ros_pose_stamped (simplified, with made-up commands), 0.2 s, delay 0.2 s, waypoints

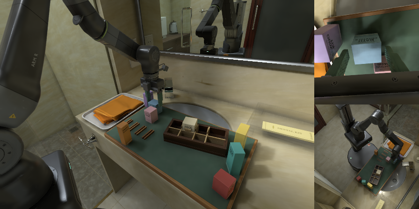R 595 107 85, -1 0 -100, 19 -98 0, 69. Camera 252 -449 463, 46 72 -52, 80 -59 -10
pose: {position: {x: 0.5953, y: 0.1075, z: 0.0846}, orientation: {x: 0.995, y: 0.095, z: -0.003, w: 0.001}}
gripper: {position: 0.0685}

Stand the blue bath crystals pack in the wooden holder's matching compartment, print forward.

pose: {position: {x: 0.5957, y: 0.1066, z: 0.0811}, orientation: {x: 0.995, y: 0.100, z: -0.002, w: 0.000}}
gripper: {position: 0.0624}
